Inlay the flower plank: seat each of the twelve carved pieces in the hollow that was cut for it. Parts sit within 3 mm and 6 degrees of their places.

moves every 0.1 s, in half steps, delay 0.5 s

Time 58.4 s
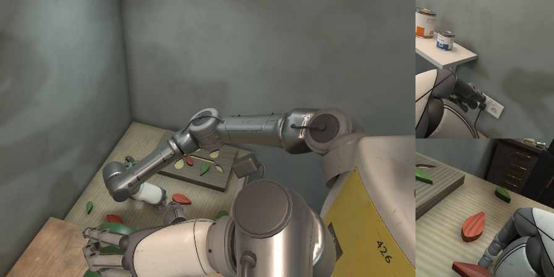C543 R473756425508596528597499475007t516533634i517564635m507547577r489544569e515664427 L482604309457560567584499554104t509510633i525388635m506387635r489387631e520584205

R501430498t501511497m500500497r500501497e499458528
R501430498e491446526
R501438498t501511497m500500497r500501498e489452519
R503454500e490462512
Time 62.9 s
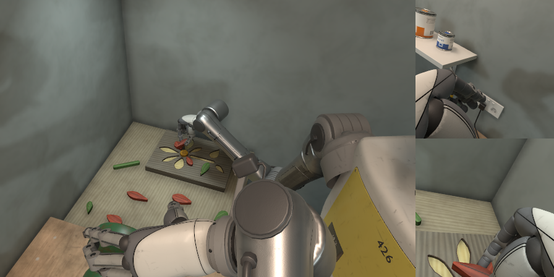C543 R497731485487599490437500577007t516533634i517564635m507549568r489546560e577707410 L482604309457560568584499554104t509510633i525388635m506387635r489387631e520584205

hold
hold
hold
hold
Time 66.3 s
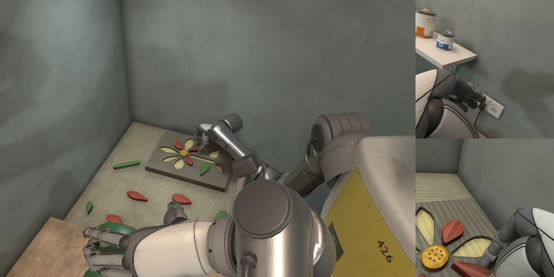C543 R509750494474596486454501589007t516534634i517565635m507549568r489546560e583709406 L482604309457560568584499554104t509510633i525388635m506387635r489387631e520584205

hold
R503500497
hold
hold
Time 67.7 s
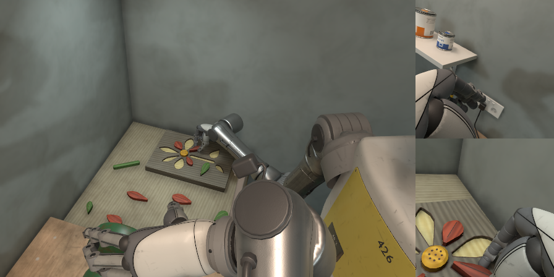C543 R509750494474595486454500589009t516532634i517566636m507548568r489546560e584709407 L482604309457560568584499554104t509510633i525388635m506387635r489387631e520584205

R500456494502498501500t498489500i500511500m500498508r500498507
R495446488501494498500i500506500m500500507r500499505
R479450472504482495500t500498500i500503500
R464462456507468492500m499501503r500500502
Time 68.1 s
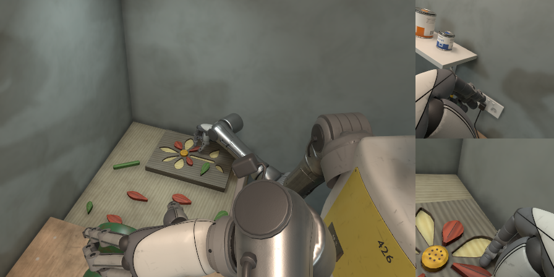C543 R509749494474595486454501589016t515528634i516572635m507548569r489546561e584709407 L482604309457560568584499554104t509510633i525388635m506387635r489387631e520584205

R450478436509454489500
R437490420512444486500m500500501
R428496409513438488500
R426496408516436490500
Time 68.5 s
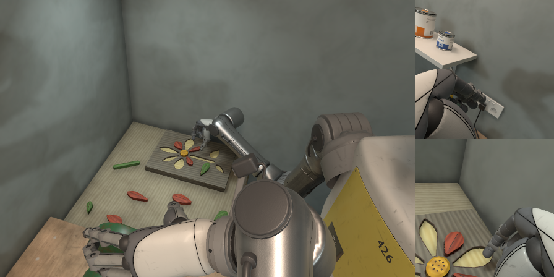C543 R508740492475596486451500587034t513515634i516585635m507546578r489543570e584708407 L482604309457560568584499554104t509510633i525388635m506387635r489387631e520584205

R429496405518436492500
R429498405518436494500
R428498403518436497500
R429498405520436499500e467492517
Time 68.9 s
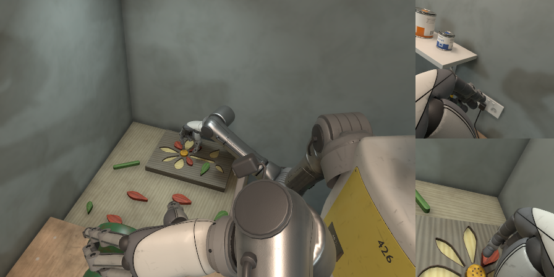C543 R497737478488598487425499566034t513516634i516586635m507547580r489543571e585707411 L482604309457560567584499554104t509510633i525388635m506387635r489387631e520584205

R430498403520436501500e463490516
R430496403519434503500e460488519
R432496404519436506500
R433498406518436507500
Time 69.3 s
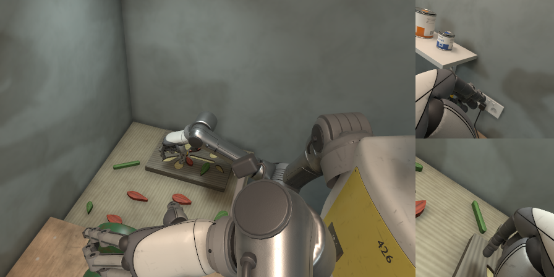C543 R482737459498600498403499526034t513516634i516586635m507547580r489543571e583705415 L482604309457560567584499554104t509510633i525388635m506387635r489387631e520584205

R432504404518436510500
R433510406515436513500
R435520407514436515500
R438524412513438516500e441484502
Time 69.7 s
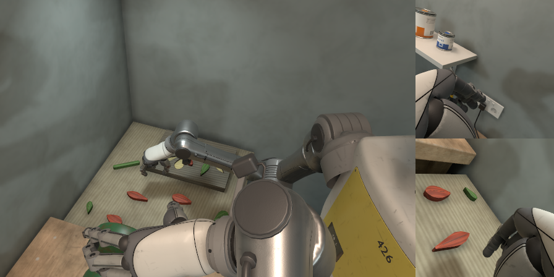C543 R467737440496599511402498480034t513516634i516586635m507547580r489543571e576703418 L482604309457560567584499554104t509510633i525388635m506387635r489387631e520584205

R446528427510448513500
R459528444505460512500
R475522465503474508500
R489514482500486506500
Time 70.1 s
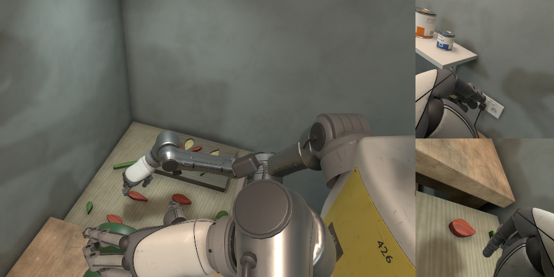C543 R453739421482597519421498438034t513516634i516586635m507547580r489543571e567700422 L482604309457560567584499554104t509510633i525388635m506387635r489387631e520584205

R497504492
hold
hold
hold
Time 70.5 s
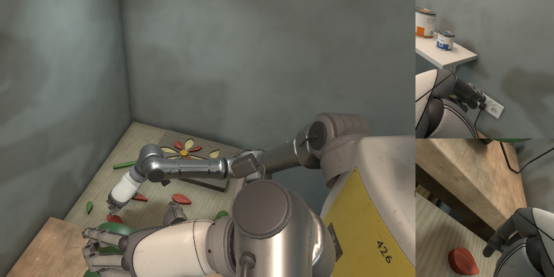C543 R442744408469593518445498417034t513516634i516586635m507547580r489543571e557697422 L481604309457560567584499554104t509510633i525388635m506387635r489387631e520584205

R498512490t500501500i500498500
R494526482t501504500i500495500
R496534480
R496534483i500495500
R499526489t501503500i500495500
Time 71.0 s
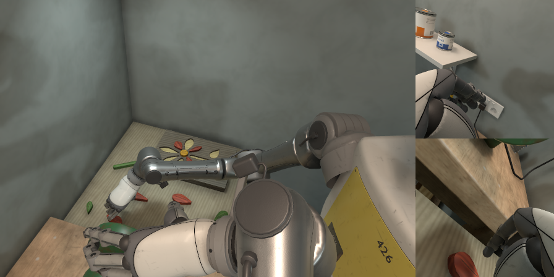C543 R441747406466593516450497413034t513516634i516586635m507547580r489543571e555697422 L482604309457560568584499554104t509510633i525388635m506387635r489387631e520584205

R502514494i500495500
R504504498t501503500i500495500
Rt501503500i500495500
Rt501504500i500495500
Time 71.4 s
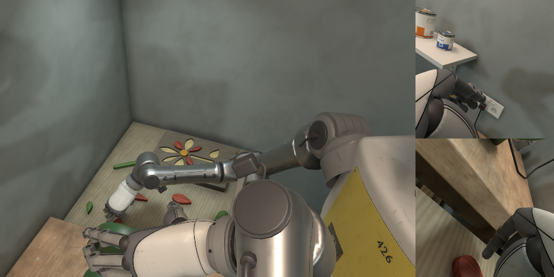C543 R439751403466593516450496413029t513519634i516582635m507547580r489543571e553698419 L482604309457560567584499554104t509510633i525388635m506387635r489387631e520584205

R501498498t500499500i500499500
Rt500503500i500496499m500500499
R501496498t500508499i501492498m500500497r500500497
R501482498t501512498i501489497m500500496
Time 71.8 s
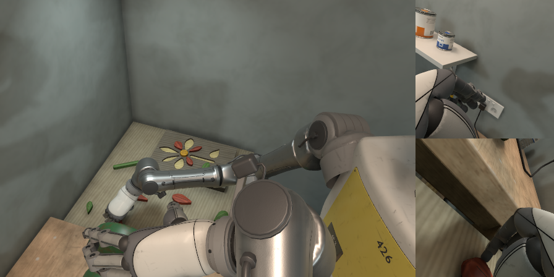C543 R439756402466593516450497413024t514522634i517576635m507547580r489543571e553699417 L482604309457560568584499554104t509510633i525388635m506387635r489387631e520584205

R503466500t500511498r500500497
R504444501t501512498i501489498m500500497r500500497
R508432507500502500500t500512498m500500497r500500497e501494511
R517428520501512498500t501512498m500500497r500500497
R531438537500524497500t501512498m500500497r500501497
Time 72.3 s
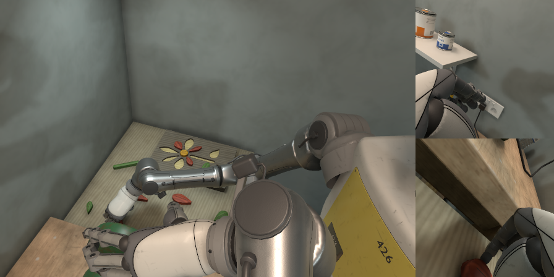C543 R439756402466593516450496413021t514523634i516573635m507547579r489543570e553699417 L482604309457560568584499554104t509510633i525388635m506387635r489387631e520584205

R552458563498538496500t501512498m500500497r500501497
R566478583495550496500t500511498m500500497r500501497
R575492596495558496500t500511498m500500497r500501498e572526483
R579498605495562496500t500511498m500501497e569526475
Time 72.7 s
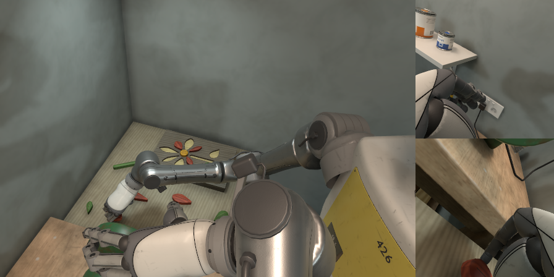C543 R440746403466593516450496414020t514524634i516573635m507547575r489543566e554698420 L482604309457560568584499554104t509510633i525388635m506387635r489387631e520584205

R582500605495562496500t500511498r500502499e562524471
R580500606495564496500t500511498m500501499e553520469
R580504606495564496500t500511498e544518467
R582508607496564499500t500511498e534514466
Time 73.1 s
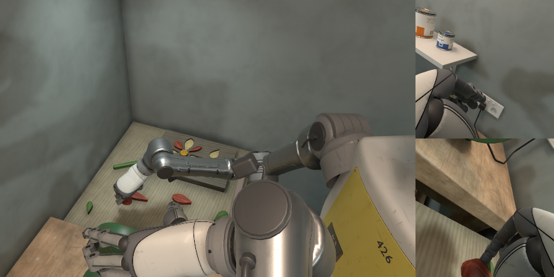C543 R449737415473594522430497429020t514524634i516573636m507547571r489544562e565700422 L482604309458560568584499554104t509510633i525388635m506387635r489387631e520584205

R580514606496562499500t500511498e527514465
R577520601496560499500t500511498
R566524586496552499500t500511498
R553522567498540499500t500511498
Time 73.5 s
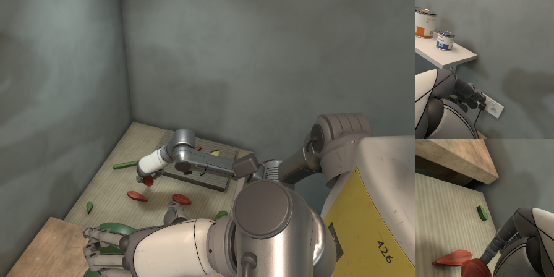C543 R466736437487595527406496466020t514524634i516573636m507548568r489546561e579704417 L482604309457560568584499554104t509510633i525388635m506387635r489387631e520584205

R534516540500524500500t500511498
R519512521501512498500t500511498
R508506507501506498500t500511498
Rt500511498
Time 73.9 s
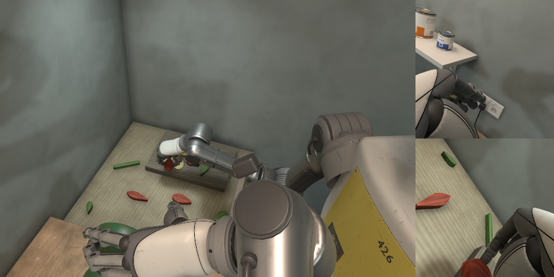C543 R482739459499597525401496510021t514524634i516573636m507548568r489547560e585707410 L482604309457560568584499554104t509510633i525388635m506387635r489387631e520584205

Rt500511498
Rt500511498
R501500498t500511498
R501506498t500511498
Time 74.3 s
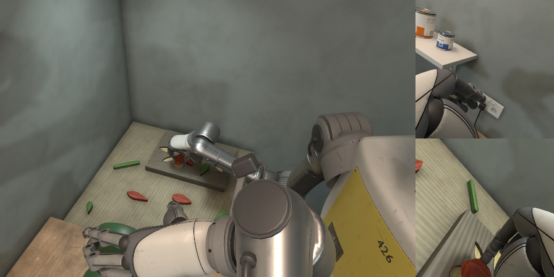C543 R490743469504597523404497529021t514524634i516573636m507548568r489547560e586708408 L482604309457560568584499554104t509510633i525388635m506387635r489387631e520584205

R498512499500502500500t500511498
R498514499t500511498
R500512500t500511498
R503510500t500511498
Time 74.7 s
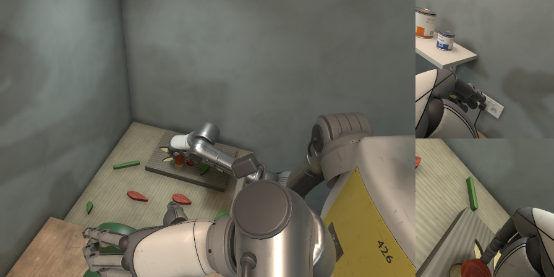C543 R490743469505597523405497531021t514524634i516573636m507548568r489547560e586708408 L482604309457560568584499554104t509510633i525388635m506387635r489387631e520584205

R501508498503500500500t500511498
R501504498507500498500t499511498
R501502498510500498500t499511498
R503502497513500498500t499511498
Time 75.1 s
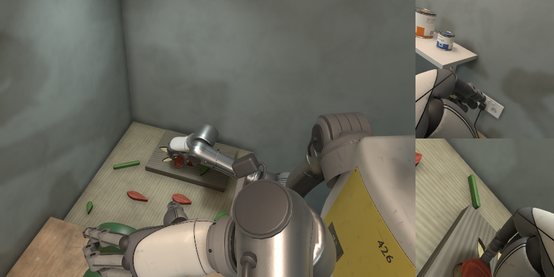C543 R490746469505597523405498531021t514524634i516573636m507548568r489547560e585708407 L482604309457560567584499554104t509510633i525388635m506387635r489387631e520584205

R501504496513500498500t499512498
R501504496514500496500t499512497
R500502494511500496500t499512497i502489497
R501498496507500498500t499512497
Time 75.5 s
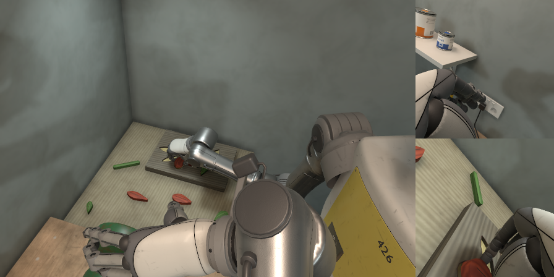C543 R490748470506596526405497531021t514524634i516573636m507548568r489547560e585709406 L482604309457560567584499554104t509510633i525388635m506387635r489387631e520584205

Rt499511498
Rt499512498
Rt499512498
R501498498t499509498i500492498
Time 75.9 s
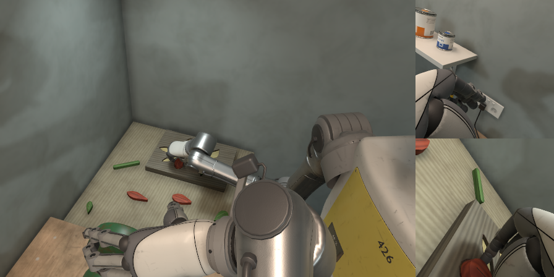C543 R490749469508593535405497531020t514524634i516573636m507548568r489547560e585710403 L482604309457560568584499554104t509510633i525388635m506387635r489387631e520584205

Rt500503499i500497499
R501498498503500500500t500499500i500501500
hold
Rt500499500i501501500
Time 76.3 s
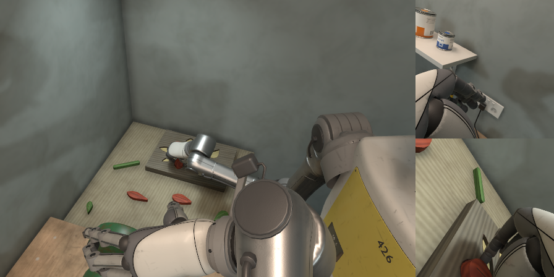C543 R490749469509593536405497531021t514523634i517573635m507548568r489547560e585710402 L482604309457560568584499554104t509510633i525388635m506387635r489387631e520584205

hold
Rt499497500i500503500
Rt499494500i500508500m500499504r500499503
R503494500t499493500i499510500m500499507r500499506
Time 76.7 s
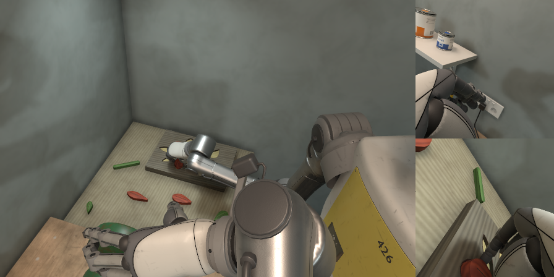C543 R490749469509592537405497531023t514522634i517574635m507548568r489547560e584710402 L482604309457560568584499554104t509510633i525388635m506387635r489387631e520584205

R503488500t499496500m500498508r500499506
R503480497t500499500m500500507r500499506
R504470495500498500500i500502500m499500505r500498505
R504462493500492500500i500501500
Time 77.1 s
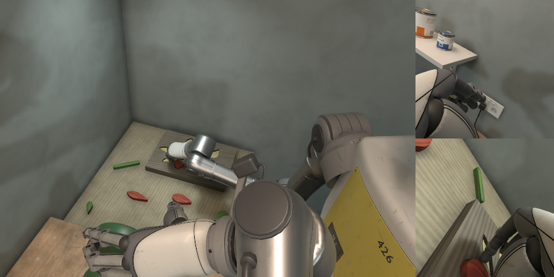C543 R490749469509592537405497531026t514520634i517576635m507548568r489547561e584710402 L482604309457560568584499554104t509510633i525388635m506387635r489387631e520584205

R504464483500480500500m500500502r500499502
R509474471500468500500
R514486456499452502500
R516494448497440500500
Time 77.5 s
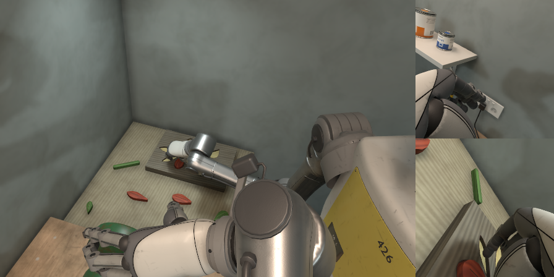C543 R490747469509592538405497531034t513515634i516585635m507546577r489545567e585710402 L482604309457560568584499554104t509510633i525388635m506387635r489387631e520584205

R518498442498434499500
R517498441498432499500e565450577
R517498441497430500500e556442585
R516500442496430502500
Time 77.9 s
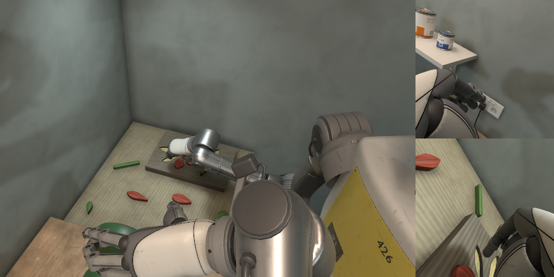C543 R490741465503592539401497514035t513515634i516586635m507547580r489543571e590708406 L482604309457560568584499554104t509510633i525388635m506387635r489387631e520584205

R516504442497430500500
R517506443497432500500
R516510445497432500500e491426584
R513514448497434500500e473436572
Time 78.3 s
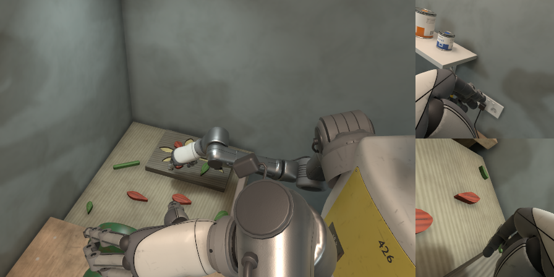C543 R493740453486592536405498468035t513515634i516586635m507547580r489543571e605701420 L482604309457560568584499554104t509510633i525388635m506387635r489387631e520584205

R512518455497444500500
R510518464497458497500
R507514477498472499500
R505508488498486499500
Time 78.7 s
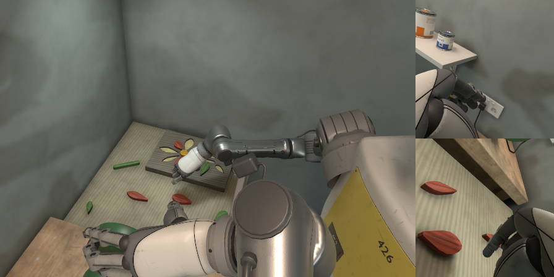C543 R495742441470592525431498427035t513515634i516586635m507547580r489543571e611686438 L482604309457560568584499554104t509510633i525388635m506387635r489387631e520584205

R502502494498494499500
hold
hold
hold
